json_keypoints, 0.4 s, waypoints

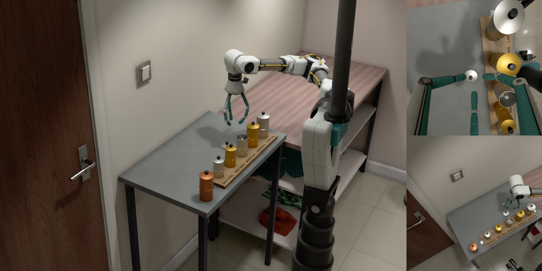R 508 -269 130, -1 0 -100, -76 65 1, 43, tips 0 -28 199, 24 14 200, -24 14 199. Base. Camera -366 1523 1223, 43 -75 -51, -87 -50 0
{"arm": {"points": [509.4, -269.0, 249.8, 532.0, -289.1, 129.5, 484.2, -248.2, 130.1], "thumb": [0.0, -27.9, 199.4], "index": [24.3, 14.1, 199.6], "middle": [-23.8, 13.9, 199.1]}, "base": [0.0, 0.0, 0.000]}

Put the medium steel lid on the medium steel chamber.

{"arm": {"points": [525.0, -245.5, 166.0, 549.3, -266.4, 46.1, 500.9, -225.4, 46.0], "thumb": [0.0, -27.9, 199.5], "index": [24.4, 14.2, 199.7], "middle": [-23.8, 14.0, 198.7]}, "base": [0.1, -0.1, 0.000]}
